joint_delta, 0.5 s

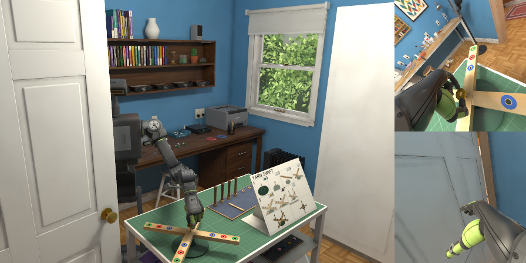R joints 68 78 -9 139 -111 87 -74, 392 -282 535, 70 51 -50, 69 -66 29, 96, tips 15 -12 123, 21 106 124, 4 106 125, -13 107 122, -28 104 102. L joints 40 21 -9 78 19 -76 8, 635 310 104, 4 -1 -100, -100 -8 -4, 14, tips 17 -26 107, 17 -66 108, 6 -45 63, -10 -42 56, -22 -42 51. Torso joints 460. Base. Camera 1803 33 886, -93 24 -27, 25 97 1

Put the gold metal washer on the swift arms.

L496501501495501509498486t500496498i501506498m500500500r500500500l500500500 B500500500
